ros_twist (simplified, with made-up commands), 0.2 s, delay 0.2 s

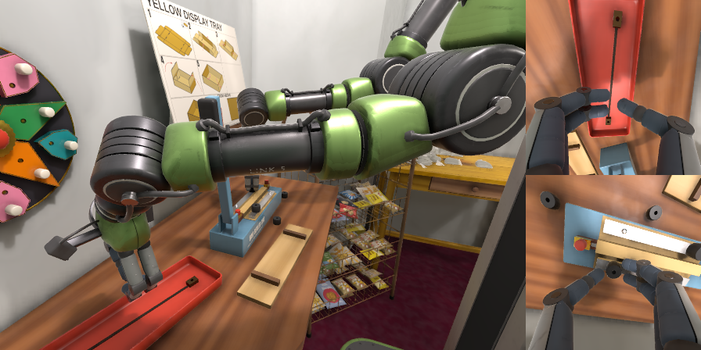R 565 -46 85, -2 5 -100, -33 94 5, 25, tips 0 -21 145, 12 20 146, -12 21 146. L 589 390 78, 7 -2 -100, 93 -35 7, 9, tips 0 14 129, 12 -13 131, -12 -13 131. Base. Camera 296 620 382, 31 -88 -35, -94 -34 2

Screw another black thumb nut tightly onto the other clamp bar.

right_twist: {linear: {x: -0.003, y: 0.003, z: 0.001}, angular: {x: 0.00, y: 0.00, z: -1.69}}
right_gripper: {position: 0.013}
right_thumb: {thumb_x: 0.000, thumb_y: 0.001, thumb_z: 0.000}
right_index: {index_x: 0.000, index_y: -0.015, index_z: 0.000}
right_middle: {middle_x: 0.000, middle_y: -0.015, middle_z: 0.000}
left_twist: {linear: {x: 0.000, y: 0.000, z: 0.000}, angular: {x: 0.00, y: 0.00, z: 0.00}}
left_gripper: {position: 0.009}
left_thumb: {thumb_x: 0.000, thumb_y: 0.000, thumb_z: 0.000}
left_index: {index_x: 0.000, index_y: 0.000, index_z: 0.000}
left_middle: {middle_x: 0.000, middle_y: 0.000, middle_z: 0.000}
cmd_vel: {linear: {x: 0.000, y: 0.000}, angular: {z: 0.00}}
